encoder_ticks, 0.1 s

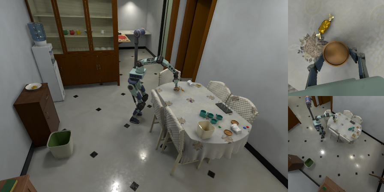R joints 24 63 38 85 -56 39 38, 654 3 794, 21 0 -98, -1 -100 0, 87. Torso joints 366. Base. Camera 562 -2217 2031, -16 82 -55, 97 23 6
2323,2764,2481,3015,1405,2489,2484,87,366,0,0,2048

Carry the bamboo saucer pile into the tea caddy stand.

2337,2727,2497,3036,1426,2505,2474,78,366,0,0,2048
